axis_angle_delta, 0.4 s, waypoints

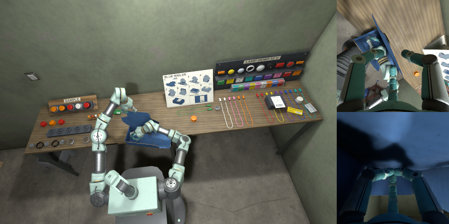R 526 83 864, 5 75 -66, -89 34 32, 0, tips 0 -5 142, 4 6 144, -9 5 145. L 603 25 1143, 17 -3 -99, 98 -10 17, 45, tips 0 31 146, 27 -15 147, -26 -15 146. Base. Camera -188 -295 2238, 55 4 -83, -9 -99 -10

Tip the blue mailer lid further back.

right position: -0.4 -0.1 -1.2; rotation: -0.64 0.75 0.13 1.5; thumb: 0.0 -0.4 0.3; index: 0.1 -0.3 0.0; middle: 0.2 -0.1 -0.1
left position: -0.4 -0.8 -4.5; rotation: 0.01 0.01 -1.00 9.0; gripper: 4.6; thumb: 0.0 0.0 0.0; index: 0.0 0.0 0.0; middle: 0.0 0.0 0.0
base: 0.0 0.0 0.0
